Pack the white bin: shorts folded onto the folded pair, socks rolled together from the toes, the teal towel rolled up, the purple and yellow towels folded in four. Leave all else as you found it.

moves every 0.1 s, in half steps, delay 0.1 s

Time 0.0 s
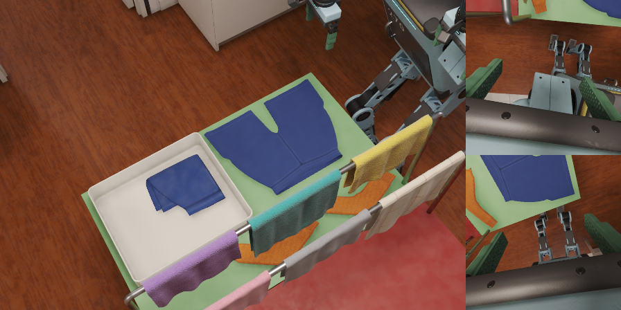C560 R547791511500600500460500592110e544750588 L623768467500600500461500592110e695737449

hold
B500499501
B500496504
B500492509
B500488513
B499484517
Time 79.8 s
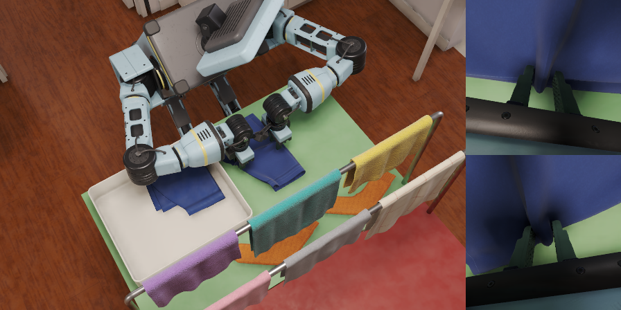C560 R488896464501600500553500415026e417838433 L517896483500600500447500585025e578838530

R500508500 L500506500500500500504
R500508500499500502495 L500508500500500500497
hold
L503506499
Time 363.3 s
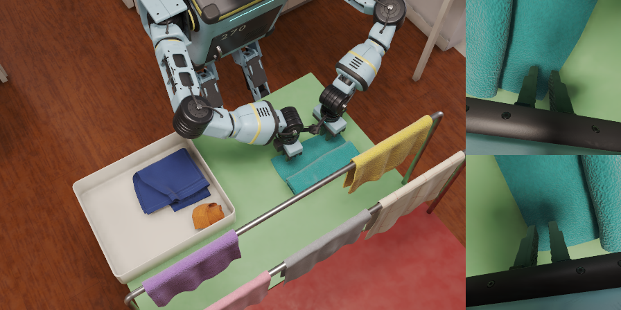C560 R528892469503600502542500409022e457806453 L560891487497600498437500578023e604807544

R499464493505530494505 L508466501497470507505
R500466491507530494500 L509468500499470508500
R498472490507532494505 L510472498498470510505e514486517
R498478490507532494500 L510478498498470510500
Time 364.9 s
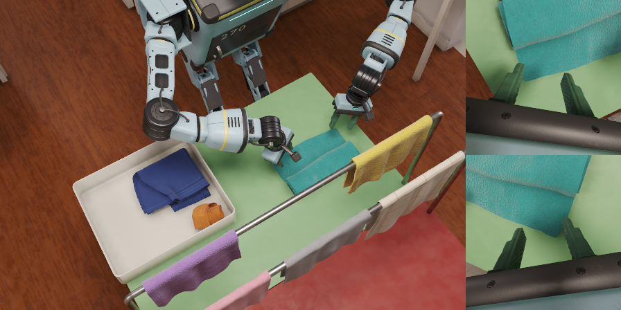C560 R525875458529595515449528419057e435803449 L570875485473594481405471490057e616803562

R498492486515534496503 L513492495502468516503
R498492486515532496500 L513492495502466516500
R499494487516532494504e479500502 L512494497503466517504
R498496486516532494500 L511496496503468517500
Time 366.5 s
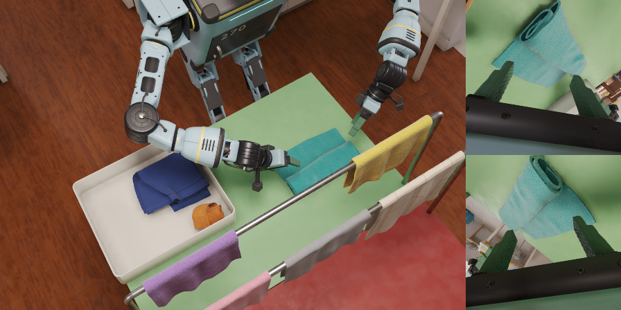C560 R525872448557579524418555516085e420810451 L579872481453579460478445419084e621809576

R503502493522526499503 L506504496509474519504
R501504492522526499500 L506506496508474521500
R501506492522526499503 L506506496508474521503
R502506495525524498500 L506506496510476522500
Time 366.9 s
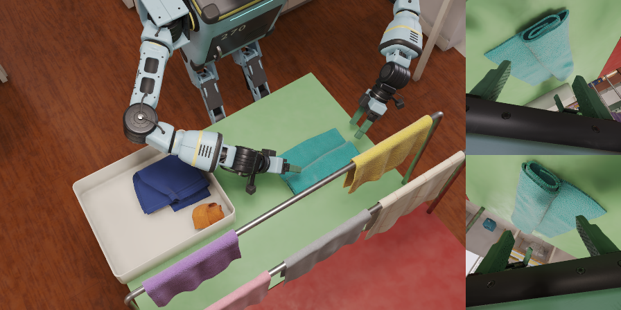C560 R526873446563574525424550541091e419811451 L581873481450574455503450414091e621811578

R501506492525524498503 L505506498510476522503
R501506492522524499500 L506508496510476522500
R502508495522524499503 L506508496510476522503e500506504
R503508493524524500500 L505508498510478522500e500506504
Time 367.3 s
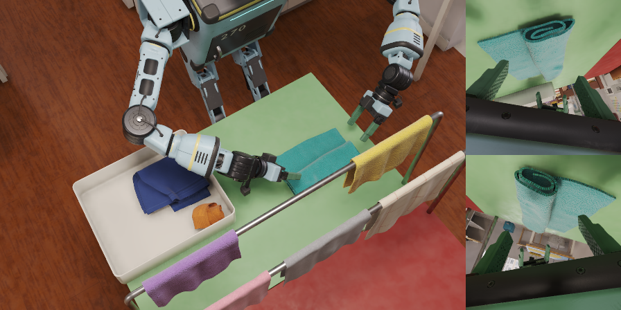C560 R526874444568568526434541563097e418814452 L582874480446568451527459413097e621814579

R503508493526522501504 L506508496510478522504
R504508495527520499500 L503510497512478523500
R502510495525520498500 L503510497512478523500
R502512495524522500500 L503512497511480525500
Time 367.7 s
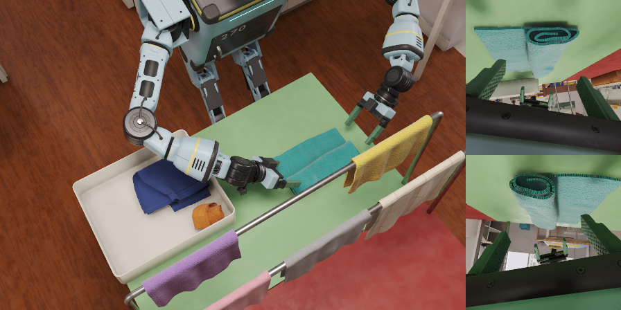C560 R527877443573563528447527580101e417817453 L583876479443563447548473416101e621816580

R502510495526522501506 L504512495511480525505
R504512495527520499500 L503514497514480524500
R502512495527518499500 L503512497512480523500
R502512496522514501500 L501510498509486519500
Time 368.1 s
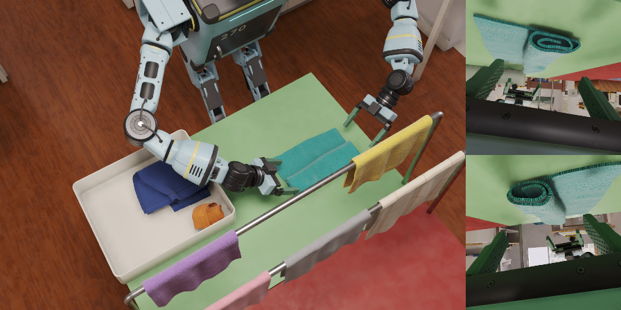C560 R527879442577557528460509591107e417821454 L584879478440557444564491424106e620820581

R501506498515510500500 L501508498507490514500
R501504498 L501504498
R501502498502502501500
L500500500500500500500
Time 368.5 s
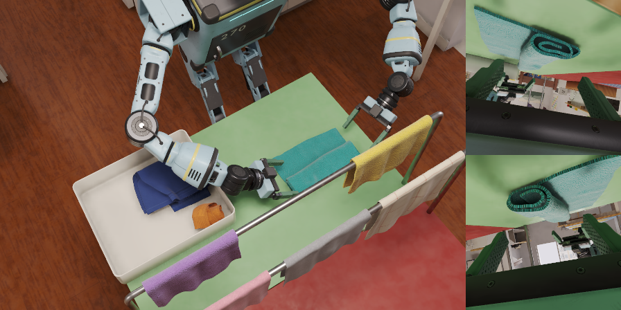C560 R527880441579555528466500594107e417824455 L584880478439555442569500428106e619822581

hold
L498502499
R506506501501498498500 L494506493500502500500
R513512501 L491512485499504502500
R522520501501496498500e526512501 L487520475499506502500
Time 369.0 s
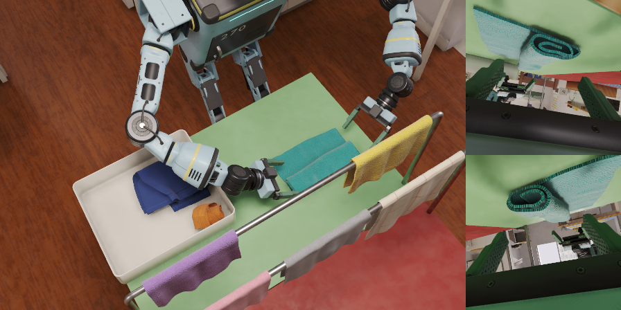C560 R528881441579554529466500594107e418824455 L584881477439554443569500427106e619823580

R528524502500494496500e537518501 L482526468499510502500
R531526505500492496500 L477530468497512503500
R531528505500492496497 L474530471497510503500
R533528508 L472530474499506502500
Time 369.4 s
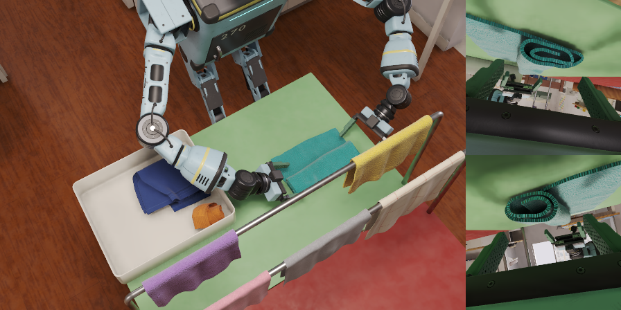C560 R534886442579552533462500592107e425828455 L580886471434552446563500423106e614829572

R534528511 L470530478
R528522510 L475524482
R520516509 L483516488e490504482
R509508504500500500500 L492506494
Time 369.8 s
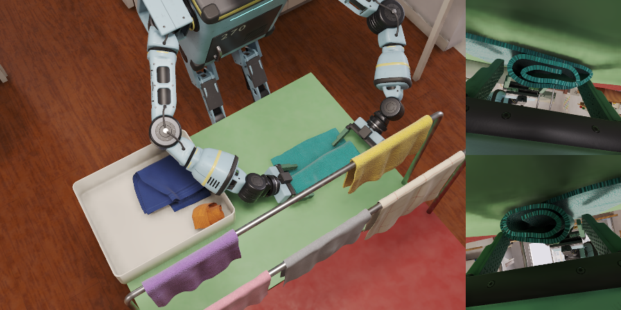C560 R540892444579551534460500592104e433833457 L574892466432551448561501421106e609834565

R502504501
L500502500
hold
R500500500500500500490 L500500500500500500488
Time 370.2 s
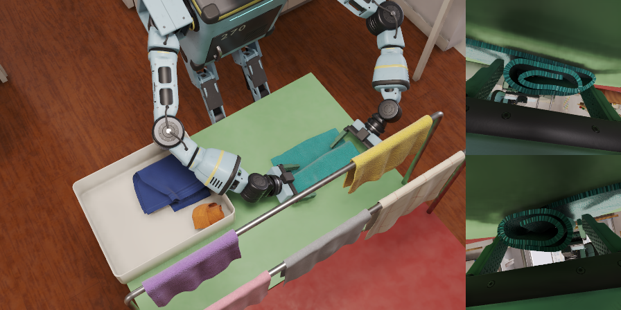C560 R542893445579551534460500592104e435834457 L573893465432552448561501421106e609833564

R500502500 L501502503
R500502500500500500482 L501504503498500499478
R499502502
hold
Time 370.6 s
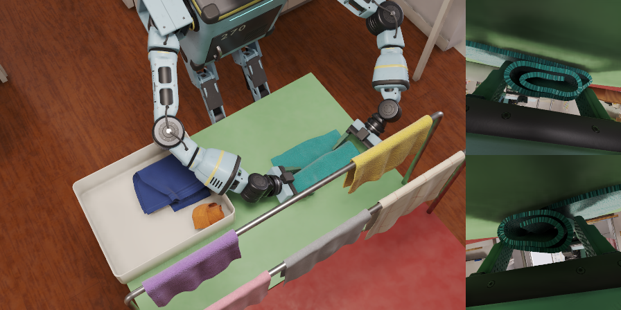C560 R542893445579551534460500592083e435834457 L573893465432551448561500421083e609834564

L500502500501500498500
R501500498500500500489 L500502500501500498490
hold
L500502500500500500497
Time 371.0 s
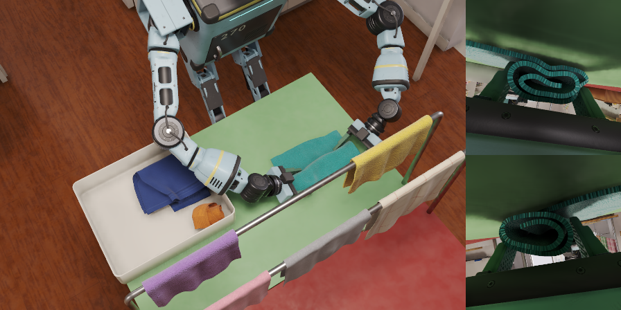C560 R542894445579551534460500592072e435834458 L573894465432552448561500421073e609833564

R500500500
hold
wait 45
R500500500500500500490 L501502498498500499490
R500498500 L501500498498500499490
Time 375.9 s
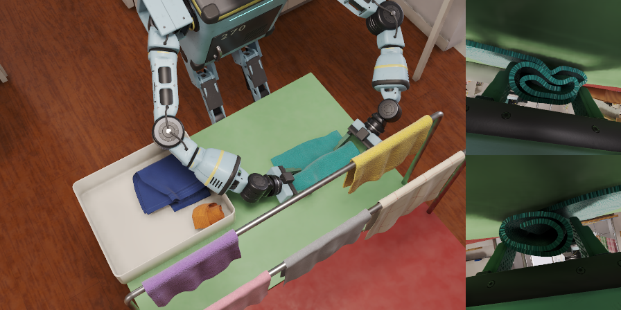C560 R542894445579551534460500592072e435834458 L573894465432552448561500421070e609834564

R500496500500500500490 L500498500501500498490
R500496500500500500490 L500496500
R500494500502500501490 L500494500500500500490
R500494500502500501490 L500494500
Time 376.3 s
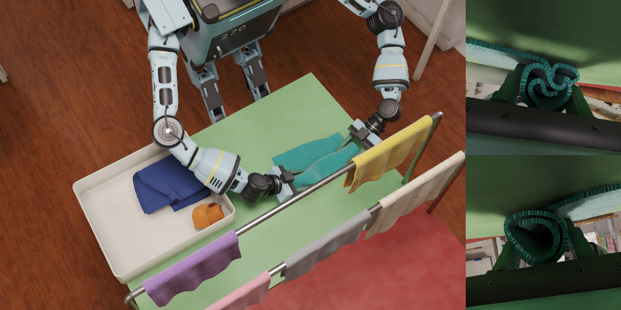C560 R542893445579551534460500592052e434834457 L573893465432552448561500421051e609833564

R500494500500500500490 L500492500500500500490
R500494500500500500490 L500492500
hold
R500498500500500500497 L501498498
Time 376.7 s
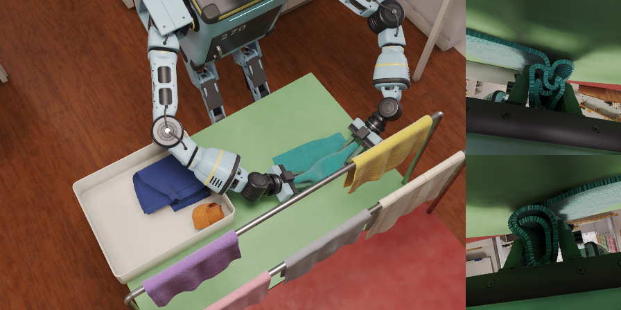C560 R542891445579551535460500592033e434833457 L573892465432552448561500421032e610832565

hold
hold
hold
R500500500500500500494 L500500500500500500494
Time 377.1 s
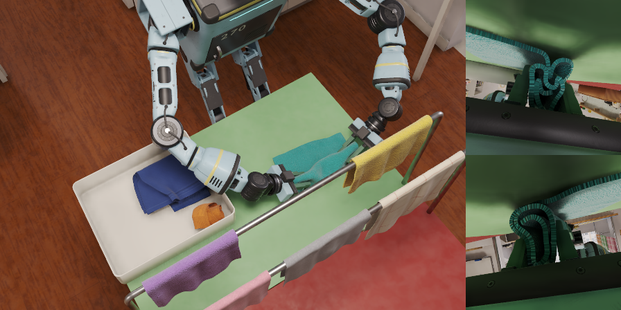C560 R542891445579551535460500592030e434833457 L573891465432552448561500421032e609832564

hold
R500500500500500500494 L500500500500500500494
hold
R498500499500500500494 L500500500500500500494
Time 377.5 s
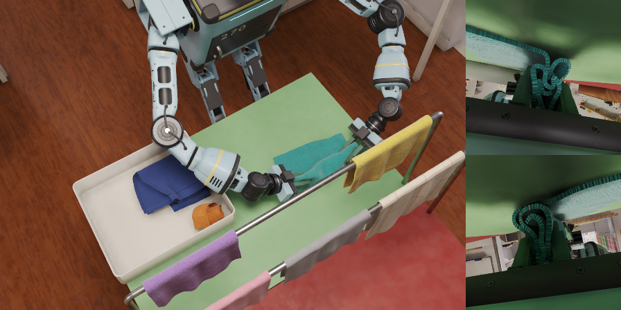C560 R542891445579551535460500592019e434833457 L573891465432552448561500421025e609832564

hold
R501500498500500500494
hold
R500500500 L502500501500500500494
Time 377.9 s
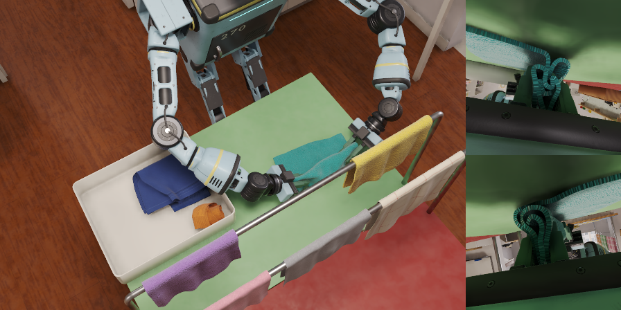C560 R542891445579551535460500592015e434833457 L573891465432552448561500421024e609832564

hold
R498500499500500500495
R498500499500500500504
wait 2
R495492506497500501500 L500490504500496500500
R490480513497498501500 L498476510499494502500
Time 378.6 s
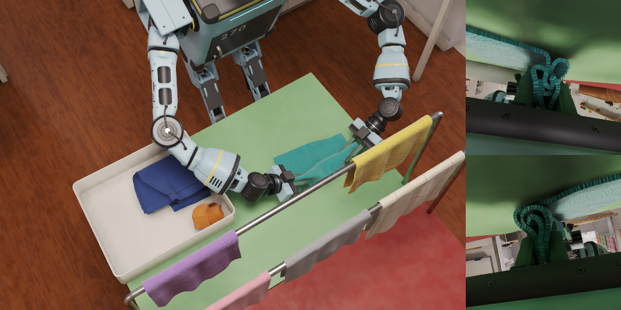C560 R542891445579551535460500591015e434833457 L573891465432552448561500420023e609832564

R487466518 L494462517497496501500
R488458523 L492454523
R489450526 L493448525498500499500
R489446526498500499500e471456487 L493446525
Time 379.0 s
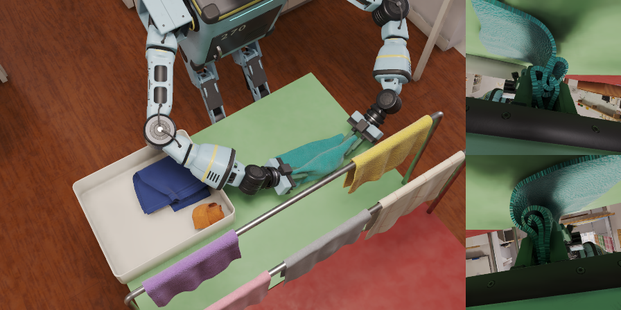C560 R540884449578551535459501591015e429829455 L571884468433551446563499422023e614828570

R489446526 L492444527496500498500
R489444526498500499500 L491440525e522458530
R489442526496498498500 L493440525496500498500e520458529
R489438524496500498500 L493438525496500500500e517460530
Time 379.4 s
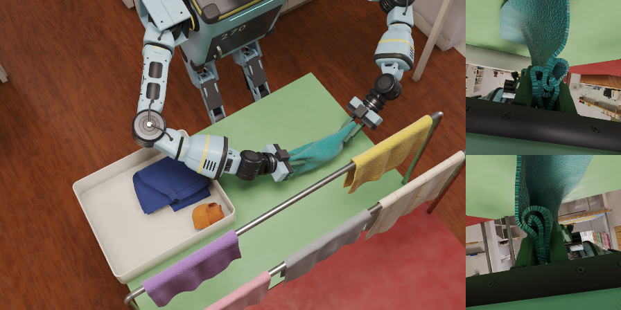C560 R538872454579551534459503591015e422820453 L569872474434551445563497422023e619820576

R489438524497500497500 L493436525496500500500
R489436524495500496500 L493434525495500498500
R489434524494500495500 L493432525493500497504
R491432525492500494500 L493428525489500495500
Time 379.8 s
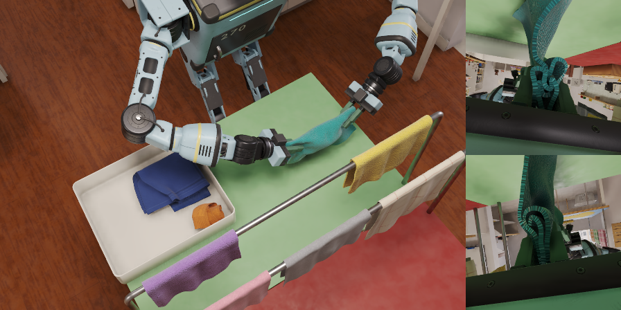C560 R536858460580550533459507591015e417811452 L567858480434550443563494422023e622811583

R491428525488500492500 L495426526487500494500
R491426525486500492500 L495424526485500493500
R492424523485500489500e480446504 L496422524484500493500
R492422523484500486500e480444506 L496420524482500492500
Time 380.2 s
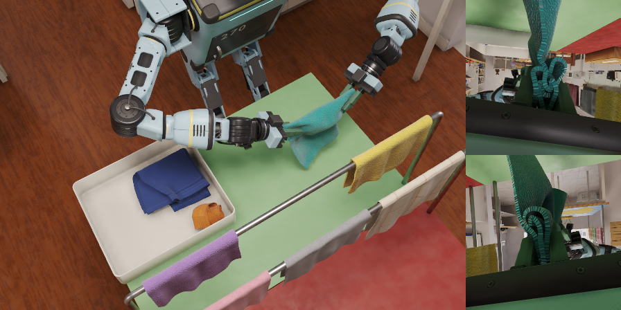C560 R534842466583547529460516590014e412801452 L566842485437547439562484423022e624804591

R494420524482500487500 L496416524478500490504e503466543
R494422524482500487500 L496418524478500490504e501468542
R494432517483500488500 L495430520482500492500e499478532
R497452512486500492500 L498450514485500493504e497488521
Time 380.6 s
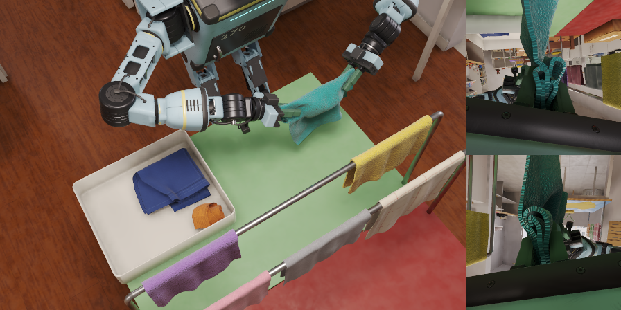C560 R532824471588542523462532587014e408788454 L564824491440542432560468427019e625796600

R498472505486498492500 L501470507485500493500e498492519
R499488502484498491500 L500486504484502491500e500498515
R500494500482500492500e498474505 L501490503482502487500
R500496500480500491504e499484502 L503492503482500486500
